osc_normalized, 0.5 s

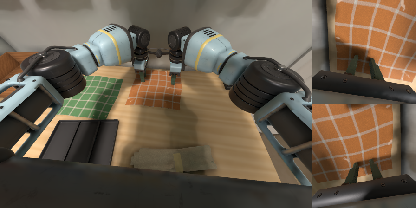R 661 -46 19, 0 -1 -100, 100 -5 0, 33. L 672 116 13, -1 0 -100, -100 5 1, 34. Base. Head 5 55. Camera 207 6 431, 57 5 -82, 9 -100 0

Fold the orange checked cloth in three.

[-0.002, 0.000, -0.020, 0.000, 0.000, 0.000, 0.40, -0.003, -0.001, -0.008, 0.000, 0.000, 0.000, 0.44, 0.000, 0.000, 0.000, 0.000, 0.000]
